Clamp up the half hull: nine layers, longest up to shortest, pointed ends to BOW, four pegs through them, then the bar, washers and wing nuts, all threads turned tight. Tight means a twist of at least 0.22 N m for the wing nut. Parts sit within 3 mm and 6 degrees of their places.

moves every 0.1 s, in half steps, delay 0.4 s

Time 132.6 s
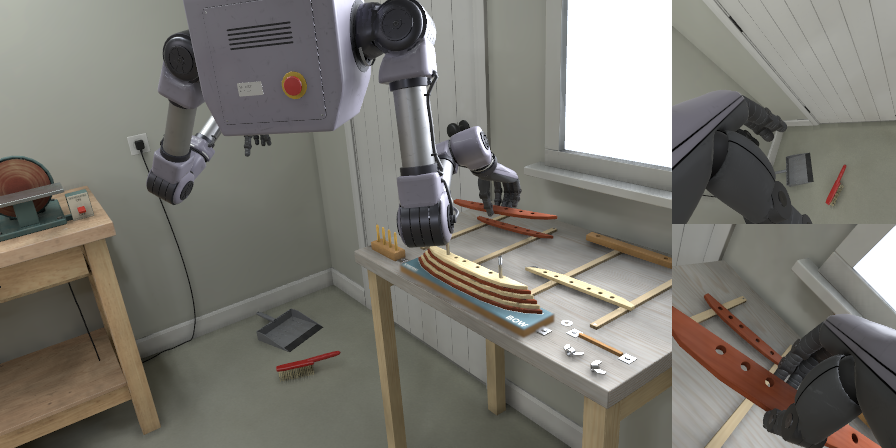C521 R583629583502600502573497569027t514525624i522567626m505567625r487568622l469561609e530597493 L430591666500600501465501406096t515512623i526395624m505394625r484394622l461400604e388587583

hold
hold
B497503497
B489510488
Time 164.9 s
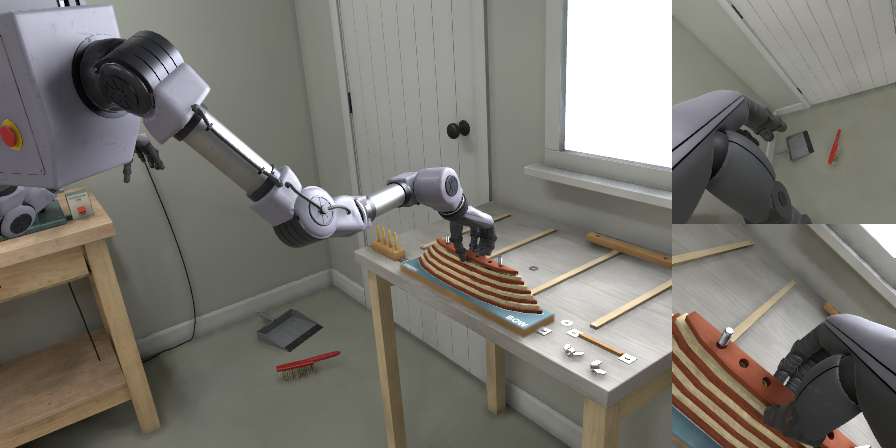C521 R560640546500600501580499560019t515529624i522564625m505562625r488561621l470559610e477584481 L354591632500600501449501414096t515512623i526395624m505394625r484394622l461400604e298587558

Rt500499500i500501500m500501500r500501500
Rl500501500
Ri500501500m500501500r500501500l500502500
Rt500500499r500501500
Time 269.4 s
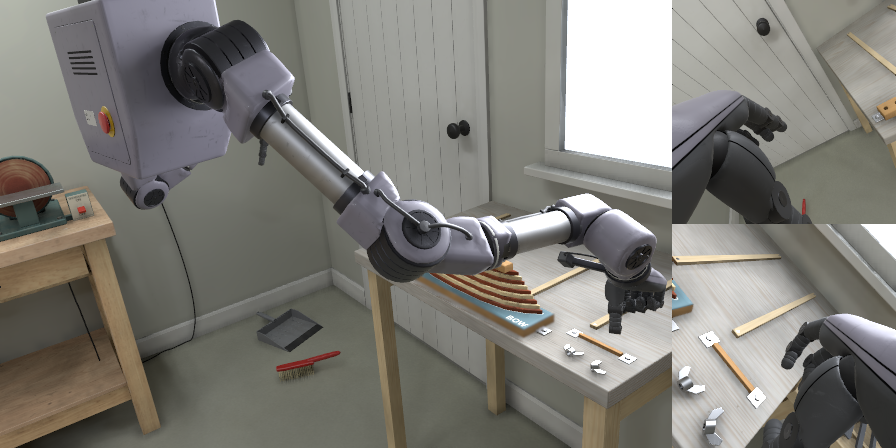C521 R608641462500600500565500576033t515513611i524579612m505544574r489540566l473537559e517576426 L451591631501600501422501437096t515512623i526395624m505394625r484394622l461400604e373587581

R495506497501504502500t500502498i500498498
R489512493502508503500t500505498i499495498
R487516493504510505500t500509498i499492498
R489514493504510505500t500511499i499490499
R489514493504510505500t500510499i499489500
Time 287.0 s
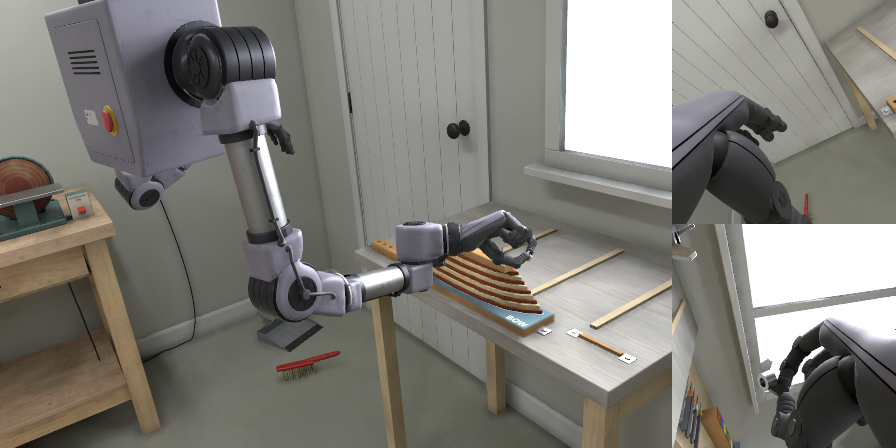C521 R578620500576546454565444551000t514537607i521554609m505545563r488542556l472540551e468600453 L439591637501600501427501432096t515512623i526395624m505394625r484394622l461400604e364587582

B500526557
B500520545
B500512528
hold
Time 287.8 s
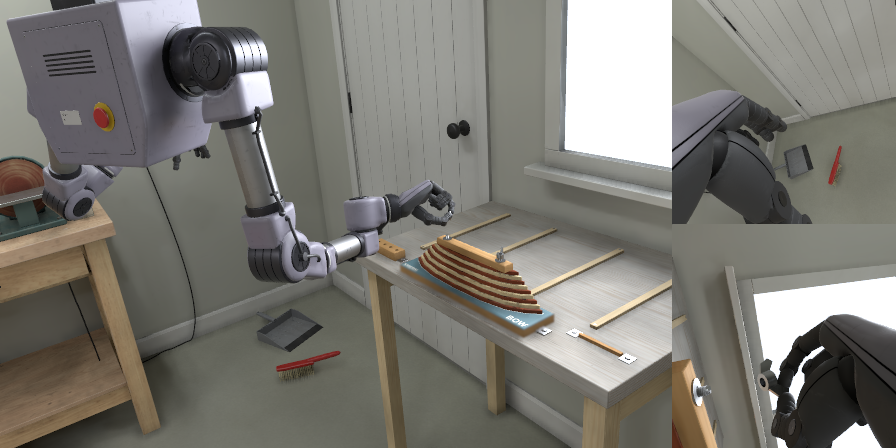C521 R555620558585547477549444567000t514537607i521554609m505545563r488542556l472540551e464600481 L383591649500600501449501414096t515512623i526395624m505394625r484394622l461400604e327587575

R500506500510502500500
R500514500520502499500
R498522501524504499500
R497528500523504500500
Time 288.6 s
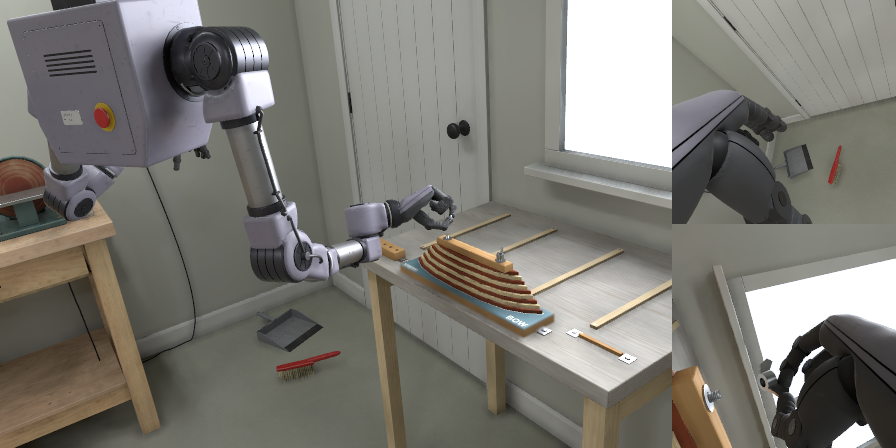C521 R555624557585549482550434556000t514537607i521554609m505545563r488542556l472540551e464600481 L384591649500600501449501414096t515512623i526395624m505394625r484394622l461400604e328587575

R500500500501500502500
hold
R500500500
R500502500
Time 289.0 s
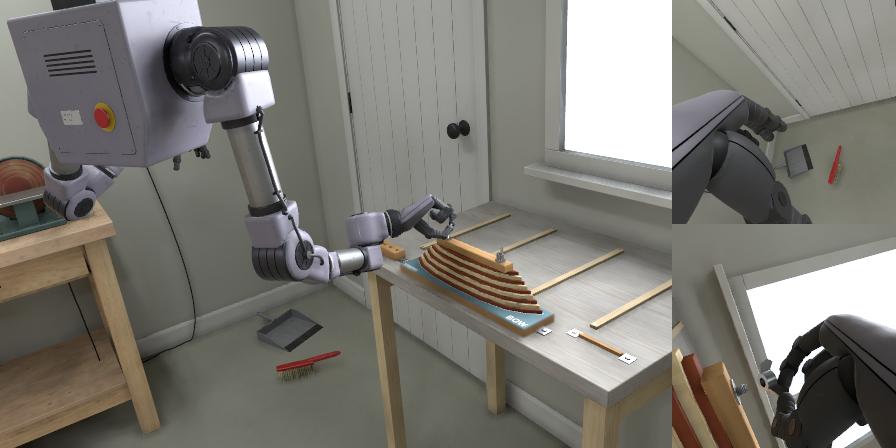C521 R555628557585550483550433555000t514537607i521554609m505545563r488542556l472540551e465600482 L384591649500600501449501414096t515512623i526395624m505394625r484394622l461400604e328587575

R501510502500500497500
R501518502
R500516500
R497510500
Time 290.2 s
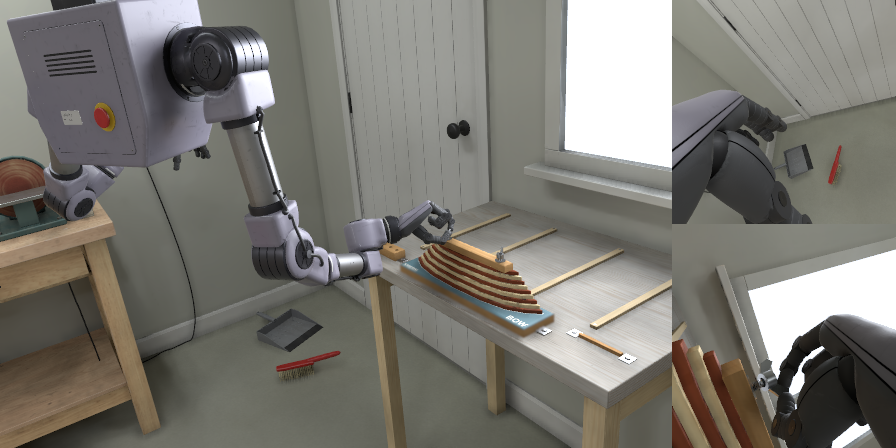C521 R554632557586548483548431554000t514537607i521554609m505545563r488542556l472540551e465600483 L384591649500600501449501414096t515512623i526395624m505394625r484394622l461400604e328587575

R496504501497500464500
R496502501498500466500
R496502501499500470500
R496502501499500476500
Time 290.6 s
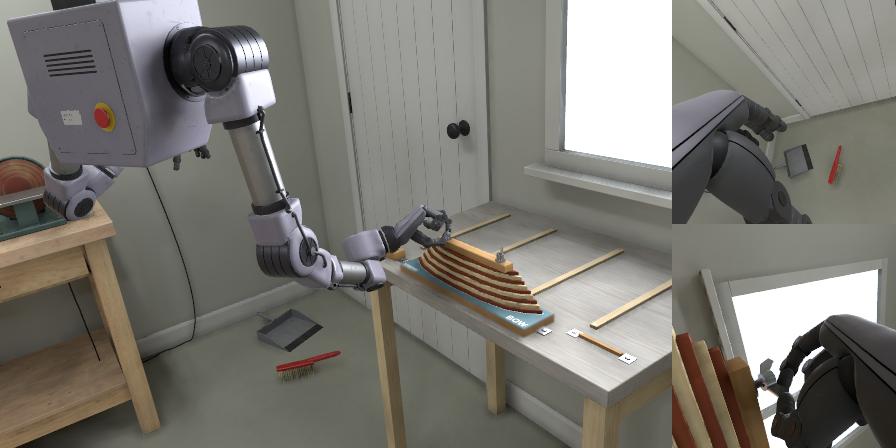C521 R553631557595528482533424556000t514537607i521553609m505545563r488542556l472540551e468600486 L384591649500600501449501414096t515512623i526395624m505394625r484394622l461400604e328587575

R498504501499500483500
R503504500
hold
hold
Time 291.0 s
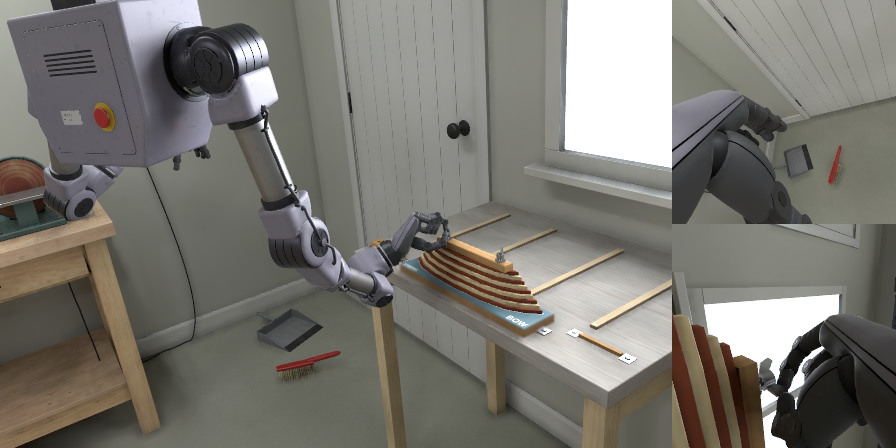C521 R552631558598506483515419556000t514537607i521553608m505545563r488542556l472540551e473599493 L384591649500600501449501414096t515512623i526395624m505394625r484394622l461400604e328587575

Rt503506498i499493496m500500499r500501500
Rt501502499i500497499m500500499
Rt500499500i500501500m500500501r500499500
Rm500500501r500499500
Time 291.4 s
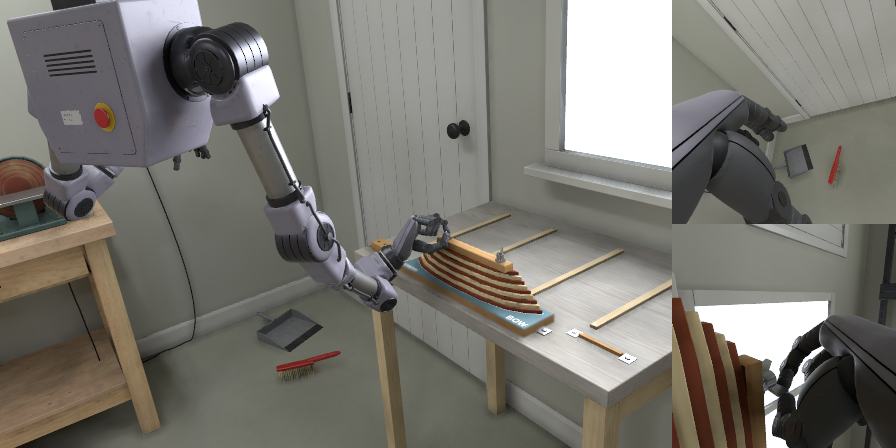C521 R552631558598503483512418556000t514538607i521553609m505545563r488543556l472540551e474598495 L384591649500600501449501414096t515512623i526395624m505394625r484394622l461400604e328587575

Rt500499500
Ri500501500
Rt500497500i500503500
Rt501493501i501508500m500499503r500499503l500499502
Rt502493501m500499506r500499505l500499504
R500500500t501496500i500504500m500499507r500498506l500498506
R497500500t501500500m500500506r500499506l500499505
R484494502m500500504r500500505l500499504
R474486506500500503500m500500503
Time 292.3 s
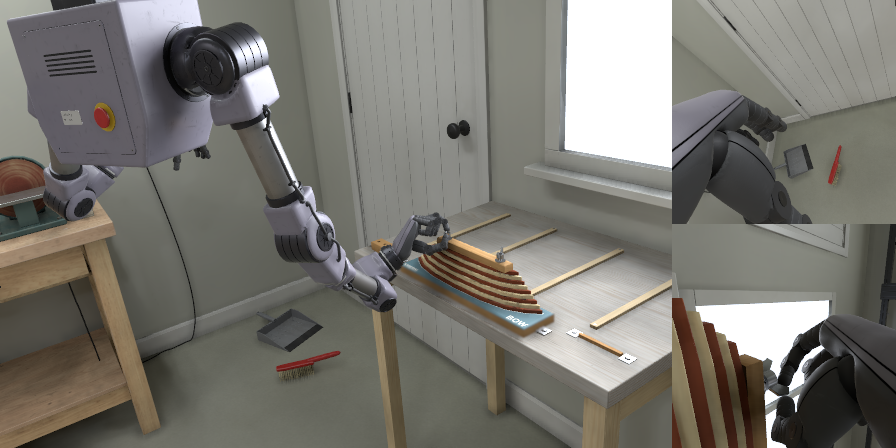C521 R552631558598503482512418556005t514532608i522560609m505544565r488541557l473539552e474598495 L384591649500600501449501414096t515512623i526395624m505394625r484394622l461400604e328587575

R480472503497496512500
R497460500496490524500r500500501l500500501
R513462494493482536500
R522476495490476549500
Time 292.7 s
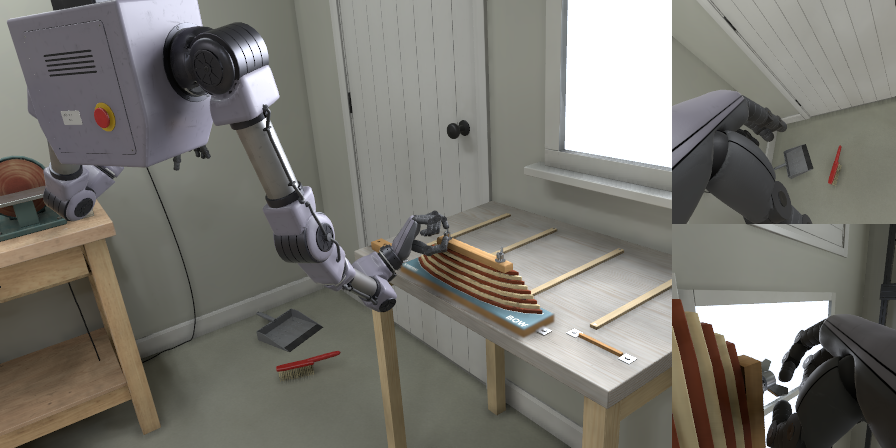C521 R551630558598503482512418557008t515530608i522562609m505543573r489540565l473538558e472599493 L384591649500600501449501414096t515512623i526395624m505394625r484394622l461400604e328587575

R526486497491474556500
R526488497492474555500
R524488499494476551500
R522490498493480546500
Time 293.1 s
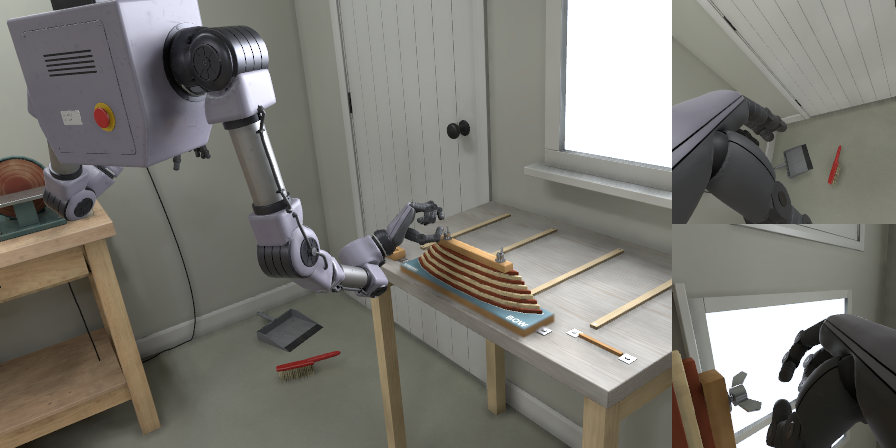C521 R551624558597523490524425561007t515530608i522562609m505543574r489540566l473537559e466600477 L384591649500600501449501414096t515512623i526395624m505394625r484394622l461400604e328587575

R521492501494482543500
R520494499495482539500
R522494498497484538500
R522496498497484538500
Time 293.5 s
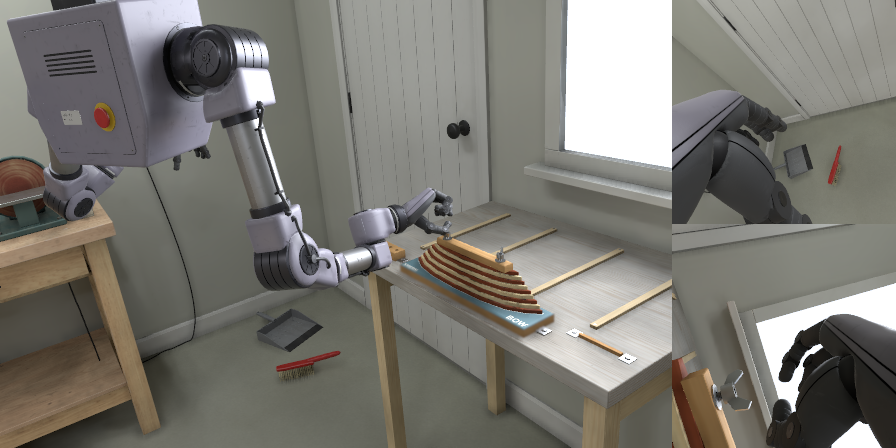C521 R555623558582557503538441571007t515530608i522562609m505543574r489540566l473537559e469598468 L384591649500600501449501414096t515512623i526395624m505394625r484394622l461400604e328587575

R524496499496480544500
R526496500495478548500
R528494500495476552500
R530496502496476557500
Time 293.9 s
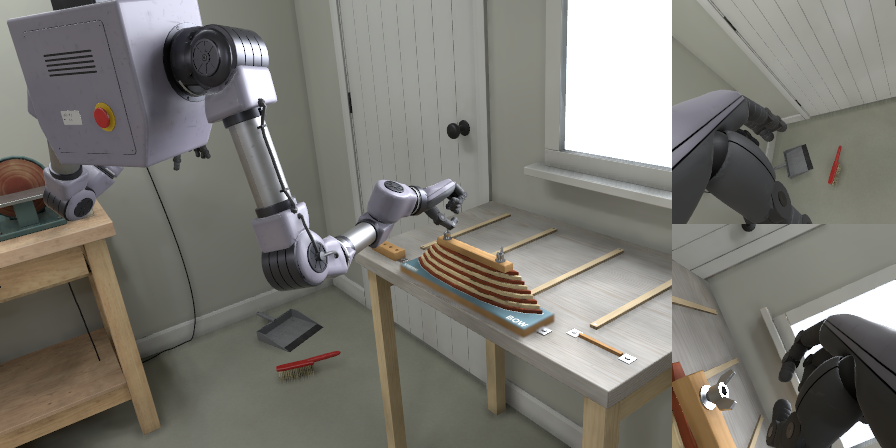C521 R559622558562578511543455578007t515530608i522562609m505543574r489540566l473537559e476596467 L384591649500600501449501414096t515512623i526395624m505394625r484394622l461400604e328587575

R526496500499480550500
R517496499499486537500
R507500499499492521500
hold
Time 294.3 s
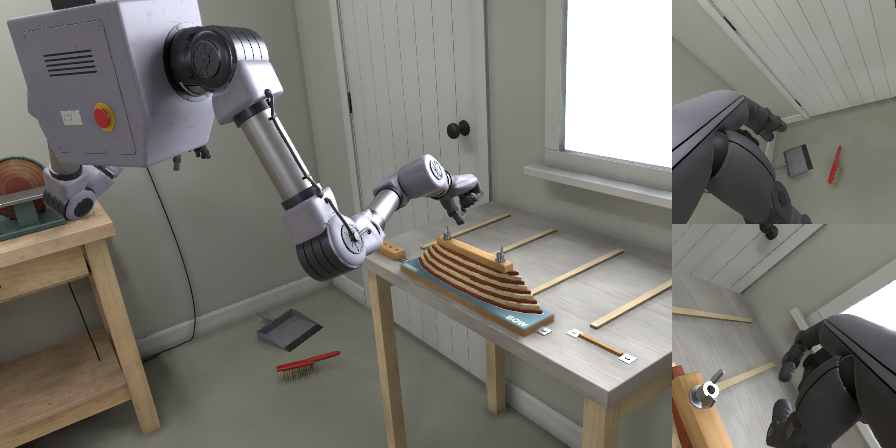C521 R564622558530594515543472586007t515530608i522562609m505543574r489540566l473537559e497587462 L384591649500600501449501414096t515512623i526395624m505394625r484394622l461400604e328587575

R500500500
hold
hold
B496507500
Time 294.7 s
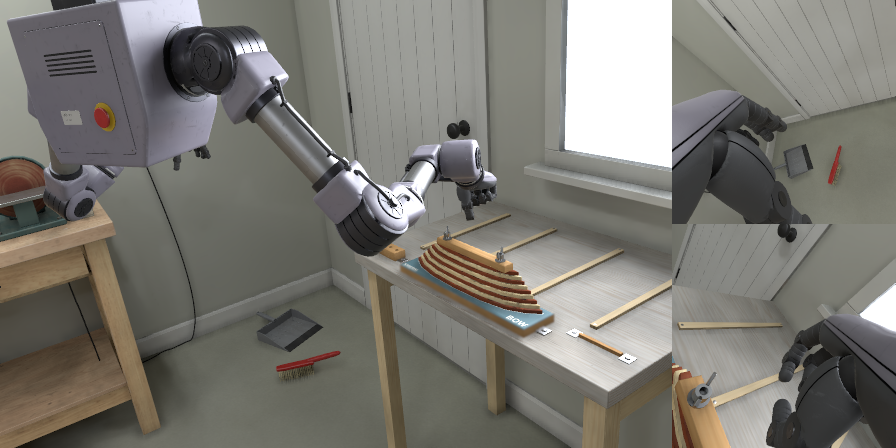C521 R566622558508598516539483590007t515530608i522562609m505543574r489540566l473537559e507581462 L384591649500600501449501414096t515512623i526395624m505394625r484394622l461400604e328587575

B491517500
B487525499
B489523499
hold
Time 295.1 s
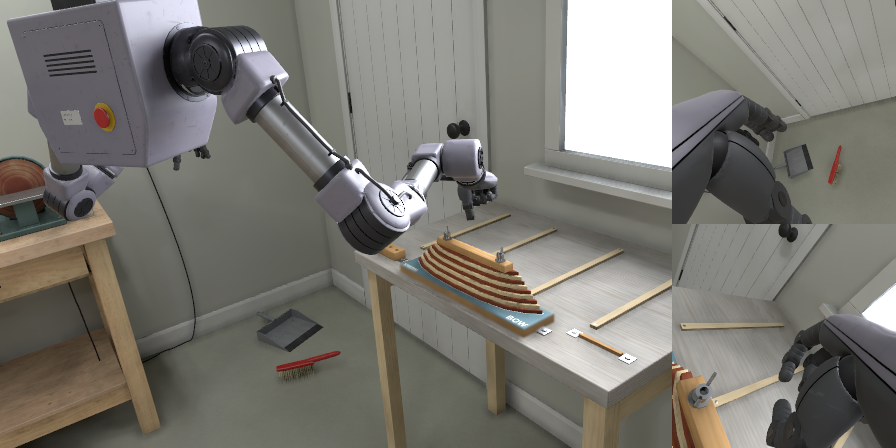C521 R566622558507598516540482590007t515530608i522562609m505543574r489540566l473537559e506581462 L384591649500600501449501414096t515512623i526395624m505394625r484394622l461400604e327587575

R504498499500500500500
R507496499
hold
hold
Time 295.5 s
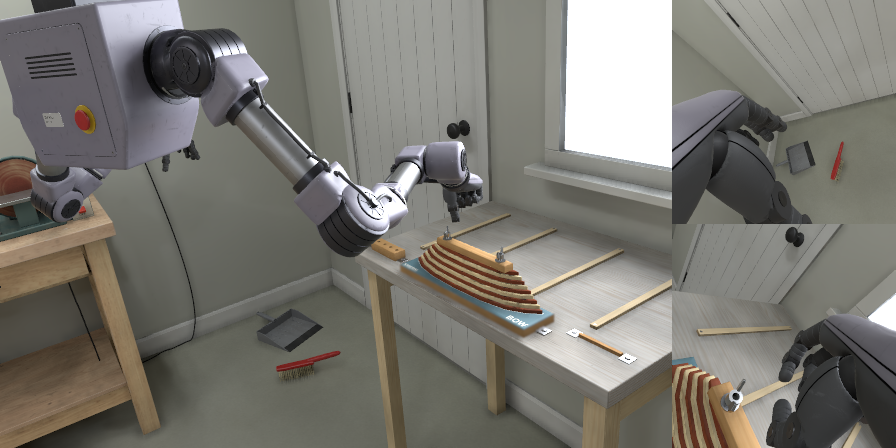C521 R555622559507598516540483590007t515530608i522562609m505543574r489540566l473537559e496581463 L374591650500600501449501414096t515512623i526395624m505394625r484394622l461400604e318587576

hold
hold
Rt505502502i500505503m500500502
Rt526515502i502524510m500501517r500499508l500500502
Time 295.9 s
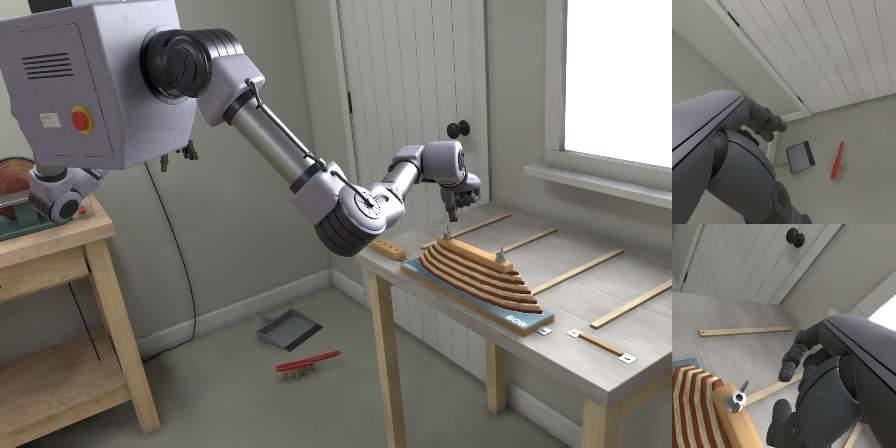C521 R556622559507598516540483590007t515530608i522562609m505543574r489540566l473537559e497581463 L374591650500600501449501414096t515512623i526395624m505394625r484394622l461400604e318587576

Rt543533494i505550507m500533547r500511537l500500516
Rt543549480i506564492m500586541r496555553l495526541
Rt520555468i506555479m500605509r492598526l486570534
Rt499543471m500578481r492588498l483583506
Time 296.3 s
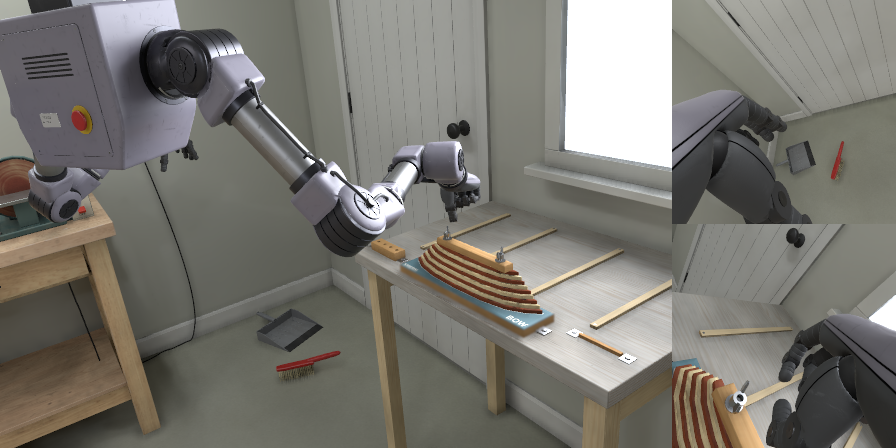C521 R557622559507598516540483590008t518531609i523565611m505543575r489540566l473537560e497581463 L374591650500600501449501414096t515512623i526395624m505394625r484394622l461400604e318587576

Rt491523484i501508493m500524487r495549481l489553491
Rt494507495i499494505m500502498r498515489
Rt496493506i497471521m500472516r500496504l500501499
Rt492478511i494442527m500429512r505449518l504481510
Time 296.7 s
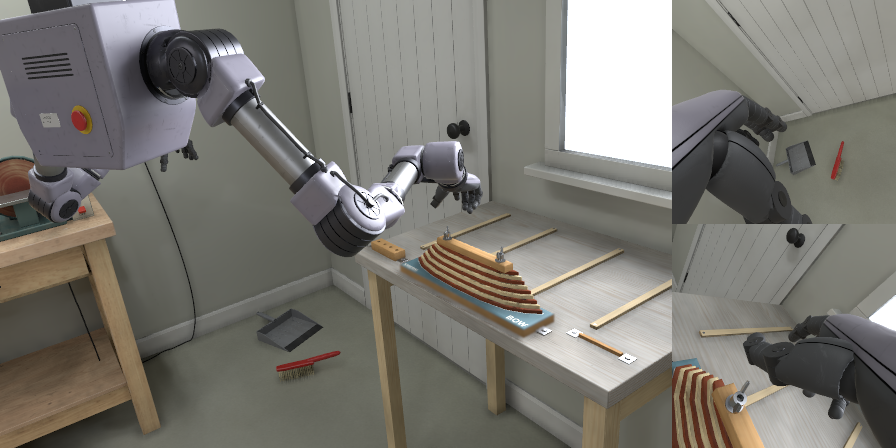C521 R557622559507598516540483590035t568586587i529636604m505636617r483612618l465582605e497581463 L374591650500600501449501414096t515512623i526395624m505394625r484394622l461400604e318587576

Rt481465510i492423518m500404477r508409496l513440505
Rt469456501i494437505m500428455r507414458l515427478
Rt471463494i497466497m500468458r503452448l511446458
Rt482480494i499490498
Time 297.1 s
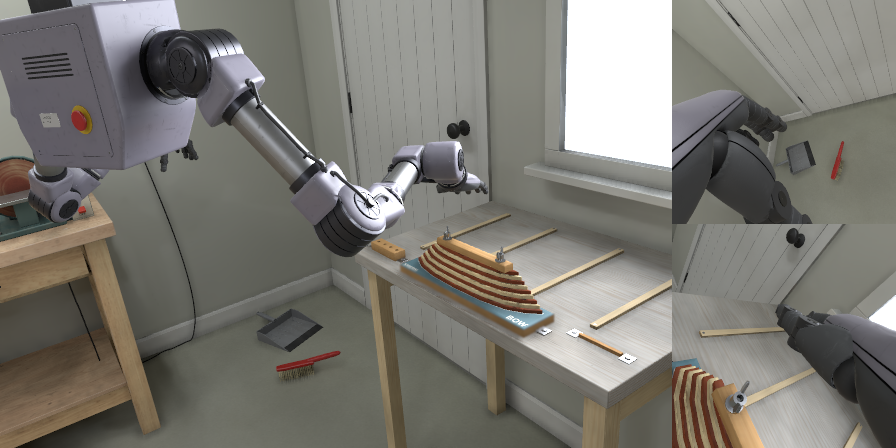C521 R557622559507598516540483590016t558596580i528623614m505632618r481636606l457615592e497581463 L374591650500600501449501414096t515512623i526395624m505394625r484394622l461400604e318587576

Rt491492496i500496499m500498493r500499490
Rt496499497i500497499m500500496r500500496l500500495
R500504500t498498499m500500497l500500498
R500512500t498498499
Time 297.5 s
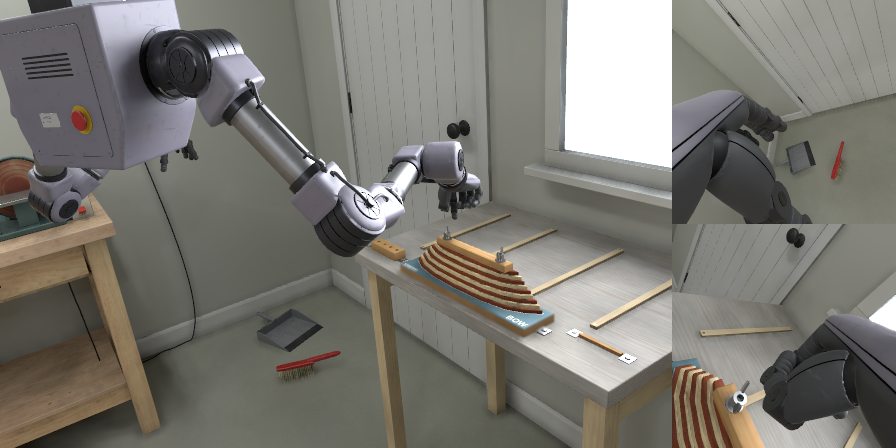C521 R557622559507598516540483590000t530549586i521549625m505544580r489540572l473539569e497580463 L374591650500600501449501414096t515512623i526395624m505394625r484394622l461400604e318587576

R498518501t498499498i500499500
R498518501
R500514500
hold
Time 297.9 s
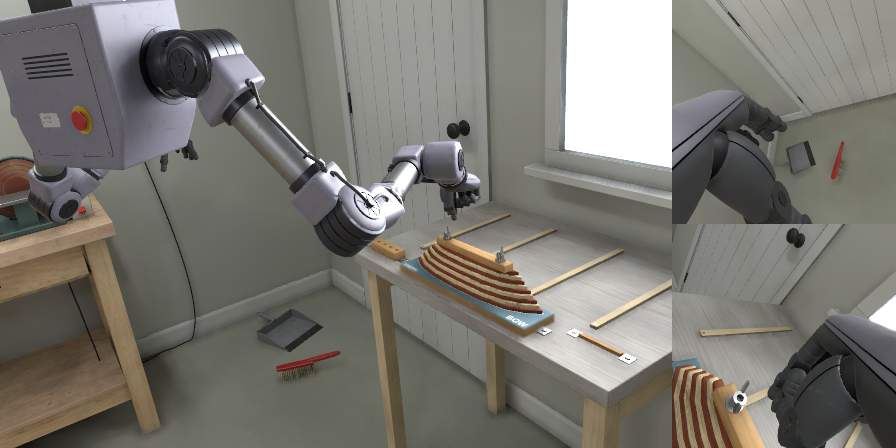C521 R557622558507598516540483590000t522545582i520548625m505544575r489540566l473538560e496581463 L374591650500600501449501414096t515512623i526395624m505394625r484394622l461400604e318587576

hold
R497500502
R485502510
R471506518
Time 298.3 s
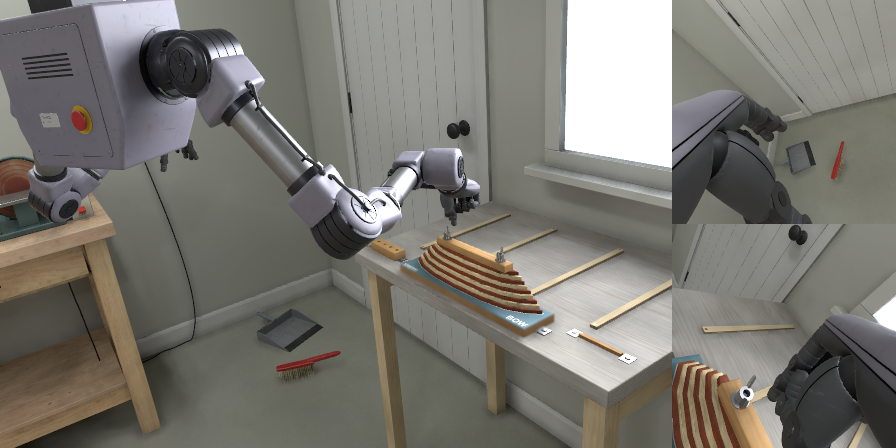C521 R556626559507598516540483590000t521544580i520547624m505543575r489540566l473538560e495582464 L374591650500600501449501414096t515512623i526395624m505394625r484394622l461400604e318587576

R462510523
R463512521
R477518513
R491524507
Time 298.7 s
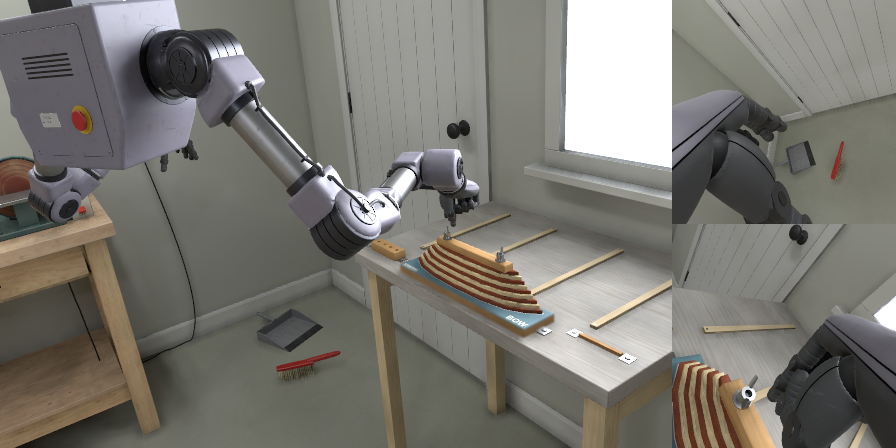C521 R555626560507598516540483590000t521544580i520546624m505543575r489540566l473538560e493584465 L375591650500600501449501414096t515512623i526395624m505394625r484394622l461400604e318587576

R506518511
R517508515
R526500513
R532500502
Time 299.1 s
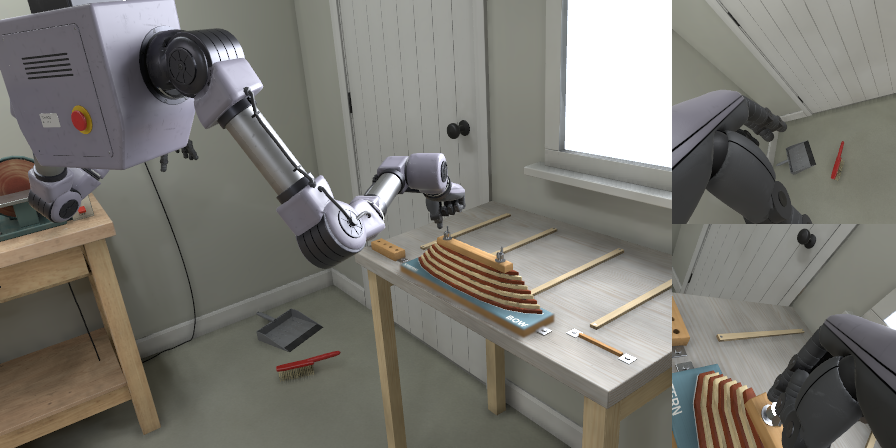C521 R548629563507598516540483590000t521544580i520546624m505543575r489540566l473538560e487589469 L374591650500600501449501414096t515512623i526395624m505394625r484394622l461400604e318587576

R533500487
R530500476
R521500468
R510500464
